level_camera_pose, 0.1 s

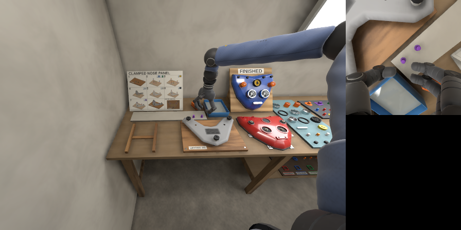R 214 528 690, 0 100 0, -71 0 70, 32, tips 0 -28 158, 15 26 160, -15 27 160. Base. Camera 598, 0 64 77, 100 0 0
R553632422500600500429500570032t500500500i500500500m500500500 B500500500

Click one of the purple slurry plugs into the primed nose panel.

R553635422500600500429500570022t500505500i500495500m500495500
